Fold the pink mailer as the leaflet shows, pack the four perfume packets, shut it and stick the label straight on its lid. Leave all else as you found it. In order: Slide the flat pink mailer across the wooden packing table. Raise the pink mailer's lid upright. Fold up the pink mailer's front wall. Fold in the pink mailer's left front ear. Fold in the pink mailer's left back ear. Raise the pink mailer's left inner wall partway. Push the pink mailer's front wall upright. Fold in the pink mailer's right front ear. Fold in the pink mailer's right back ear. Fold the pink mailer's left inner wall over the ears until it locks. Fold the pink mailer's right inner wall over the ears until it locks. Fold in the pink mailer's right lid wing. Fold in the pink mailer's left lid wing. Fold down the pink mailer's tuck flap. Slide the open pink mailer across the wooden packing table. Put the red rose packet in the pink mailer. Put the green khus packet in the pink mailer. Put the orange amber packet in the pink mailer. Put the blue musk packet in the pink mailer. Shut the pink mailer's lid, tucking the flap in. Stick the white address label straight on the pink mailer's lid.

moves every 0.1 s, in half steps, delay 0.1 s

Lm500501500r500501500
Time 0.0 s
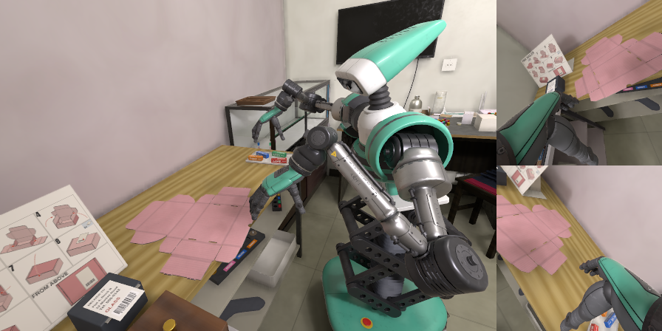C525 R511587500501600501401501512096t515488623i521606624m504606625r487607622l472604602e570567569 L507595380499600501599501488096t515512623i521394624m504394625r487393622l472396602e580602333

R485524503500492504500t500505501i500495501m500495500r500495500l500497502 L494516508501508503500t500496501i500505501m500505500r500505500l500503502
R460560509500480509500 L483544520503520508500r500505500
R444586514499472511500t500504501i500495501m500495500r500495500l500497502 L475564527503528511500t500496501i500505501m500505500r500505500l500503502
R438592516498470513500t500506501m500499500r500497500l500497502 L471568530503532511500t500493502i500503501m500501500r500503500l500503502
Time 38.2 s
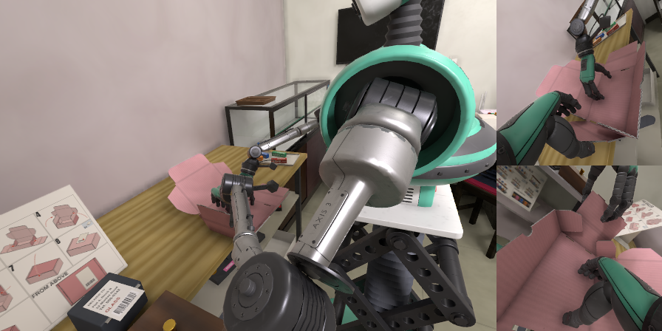C525 R480639449498600501437499422082t515498624i521593626m503597625r488596622l473597606e571567489 L468612404476596517524523406074t517498625i521410626m504410626r487409622l473408608e501563290

L530508515479484485500t498498500
L541514530473482482500
L541514530473482482500
L542514528473482482500
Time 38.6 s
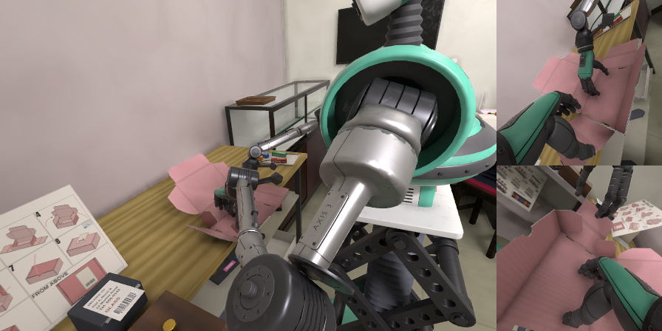C525 R480639449498600501437499422082t515498624i521593626m503597625r488596622l473597606e570567489 L476614406486599501536506407073t515498625i521409626m504410626r487409622l473408608e499572300

L542514528475482483500
L542516528475482483500
L541522525475484483500
L536544518480488486500
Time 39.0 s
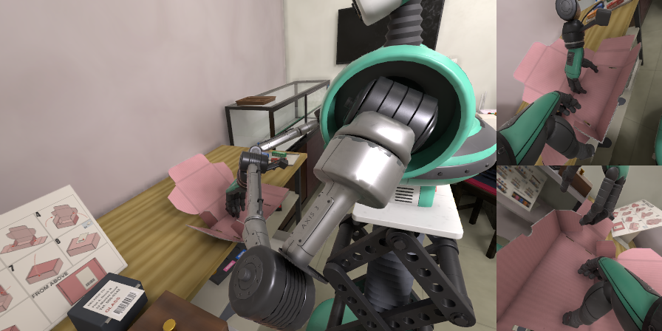C525 R480639449498600501437499422082t515498624i521593626m503597625r488596622l473597606e571567489 L486617411500598482548484413073t515498625i521409626m504410626r487409622l473408608e498581316

L528568512487490491500
L512578508490494493500e511516517
L495570511490500493500
L474542520487500491500
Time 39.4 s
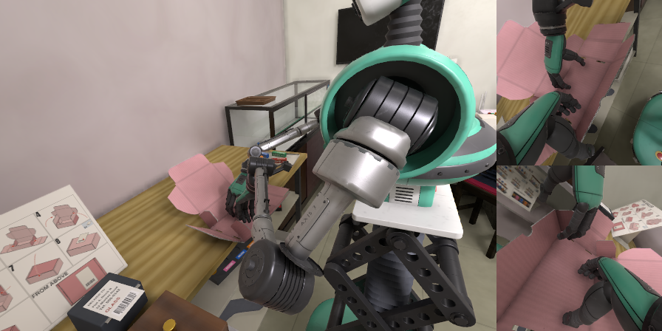C525 R480639449498600501437499422082t515498624i521593626m503597625r488596622l473597606e571567489 L491631412509596473551472419073t515498625i521409626m504410626r487409622l473408608e500585321

L460512529483500489500
L454496533480500490500
L456496534480500490500
L467512526487500491500
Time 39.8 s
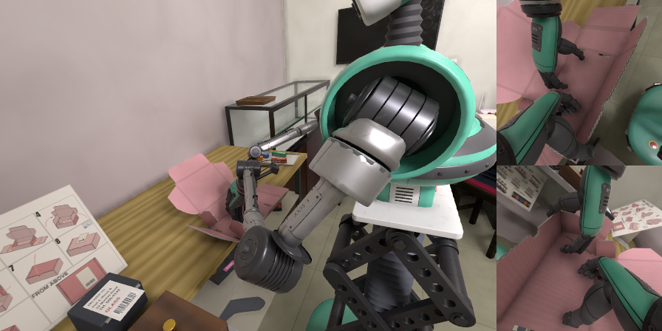C525 R480639449498600501437499422082t515498624i521593626m503597625r488596622l473597606e571567489 L484633417516590461548458423075t515499624i521409626m504410626r487409622l473408608e496583335

L479526514t500497500
L489524503498500499500i500499500r500502500l499500500
L495522497t500491501i500498500m500501500r500506500l500504501
Lt500489501i500498500
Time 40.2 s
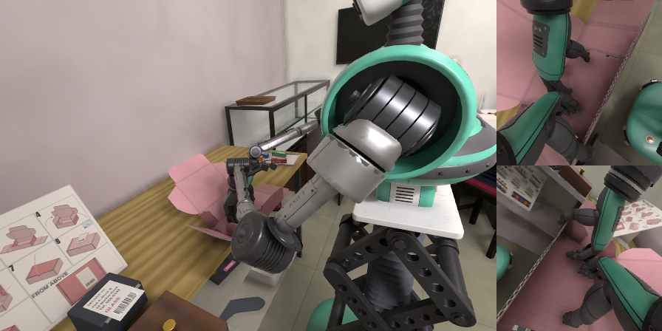C525 R480639449498600501437499422082t515498624i520593626m503597625r488596622l473597606e570567489 L481634420518589458547455424070t515499624i521417626m504413625r487410622l473409609e496583339

Lt500493501i500496500m500499500
R509524505499500497500t500507501i501497500r500492500l500494503 Lt500493500i500498500m500501500r500505500l499502499
R513488505499508497500t501521500i500490500m501494500 L496518495493500496500t500494500i500497500
R518446509497516496500t502537497i500481500m501489500 L496520495t500495500
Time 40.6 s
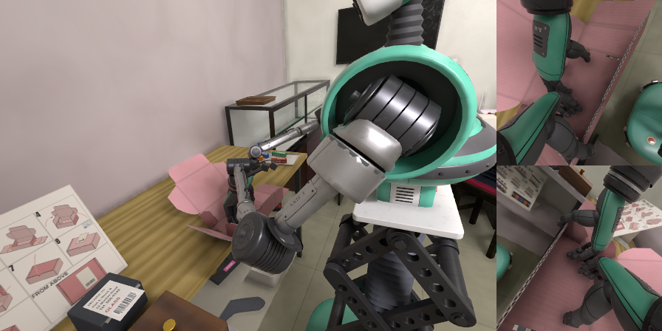C525 R481639449498600501436500423079t514501624i521592625m503598625r488592622l472594607e572566490 L481635421518589459547455424066t516497624i521418625m504414625r487417622l473416610e496583339

R520422519495526497500t504544490i500476498m501485499r500497500l500497501 Lm500499500
R529430531495532497500t503537487i500475495m500481498r500493500l500492501 L500518491494500499500t499494501i500494501
R531444536495534497500t499488503i501500500m500499501r500498500l500496501
R517466524495522497500i500505502m500500501r500495500l500494500 L499518493
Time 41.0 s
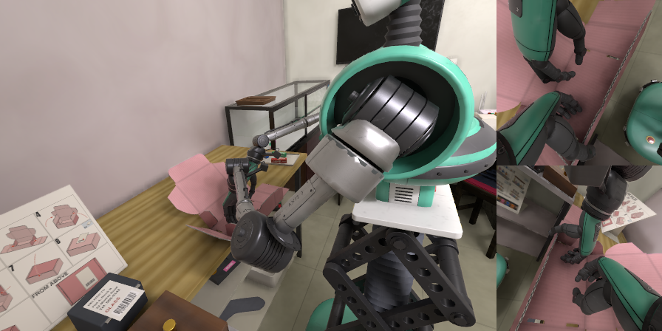C525 R487625454500600499422499437006t518549615i521563623m504577624r488585622l473586609e583559498 L480635421518589458547454424068t516499624i521419625m504415625r487418622l473416609e496583339

Rt498477507m500497501r500491500l500491500
Rm500492500r500488500l500490500 Lt499494500
R497502501t500506499i500496500m500499500r500491500l500493500 L497502501500500500500
R497500501500500500500t502524493i500487497m500497499
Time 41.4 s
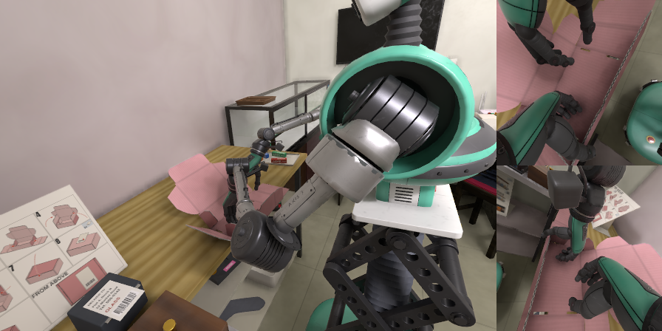C525 R488622456501600497418499442034t515523624i521571625m504575625r488574622l473576610e584559498 L480635421519589458547454424067t516499624i521419625m504415625r487418622l473416609e496583339

Rt504537485i500480494m500493498
Rt504532484i499483493m500490497
Rt502516491i499491496m500491497
Rt498474509i500510503m500500502r500497500l500497500
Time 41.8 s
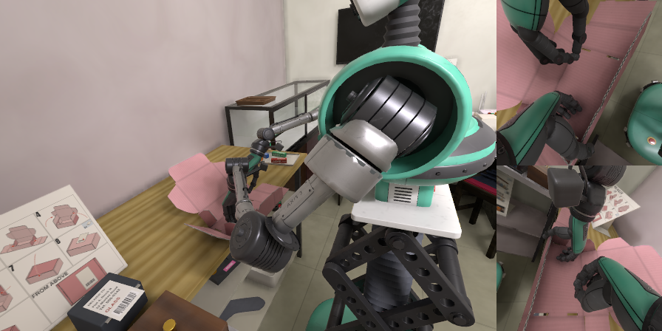C525 R488622456501600497418499442000t517552615i521558622m504567623r488572622l473574610e584559498 L480634421518589459547455424065t515496624i521417626m504414625r487418622l473416609e496583339

Rt498470509i501513503m500505503r500499500l500500499
R504498502500504500500t499474507i501511502 L501510494496500498500
R512490508499510497500i500505501r500501500l500501500 L505518487493500496500
R522484514498518499500r500501500 L505524482490500497500
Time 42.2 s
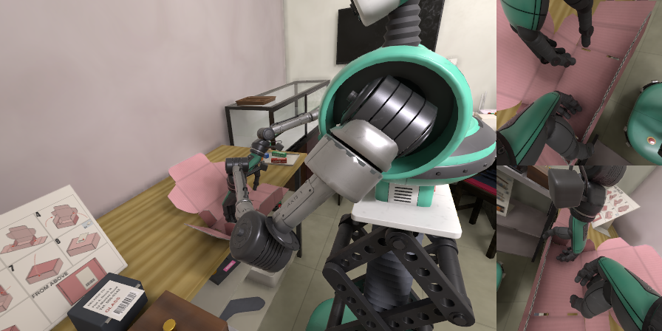C525 R489622456501600497417499444031t515524624i521570625m504571625r488571622l473573609e585558499 L480634421519589458547455424065t515496624i521417626m504414625r487418622l473416609e496583339

R532482516498528504500
R537486515499534506500
R539492511500536509500 L506524483
R540496509500536509500
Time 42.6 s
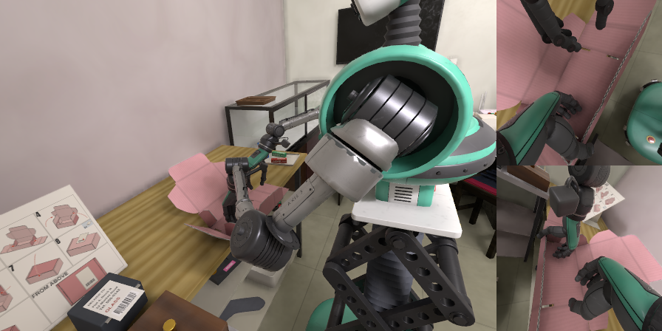C525 R496618460497600496407496463033t515523624i521571626m504571625r488571622l473573609e597555502 L480634421519589458547454424065t515495624i521416625m504414625r487418622l473416609e496583339

R539498507500536509500
R539498507501536512500
R540500505501536512500
R539500507502536510500
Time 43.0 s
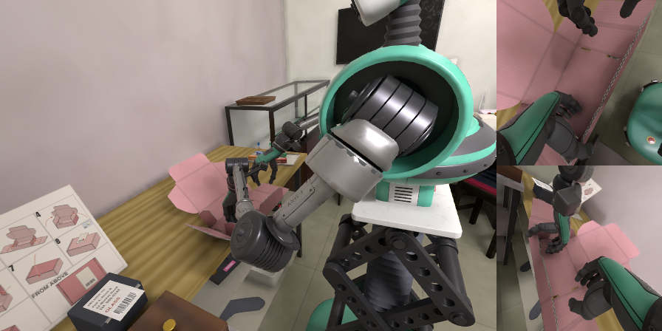C525 R505617461488599499401488489033t515523624i521571626m504571625r488571622l473573609e610554501 L480634421518589458547455424065t515495624i521416625m504414625r487418622l473416609e496583339

R539500507502534510500
R539500507501534512500
R538502506501536512500
R528522503500532509500
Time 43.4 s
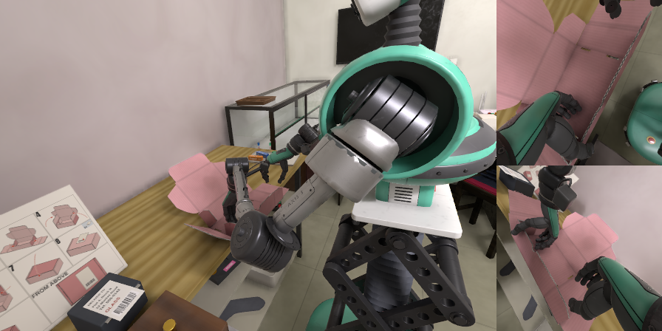C525 R513617463480598503403480514033t515523624i521571626m504571625r488571622l473573609e618554500 L480634421518589458547455424066t515495624i521416625m504414625r487418622l473416609e496583339

R510558498500520504500e497534487
R492582498499512502500e481548484 L504524484
R476582503498506499500
R461562511495504497500
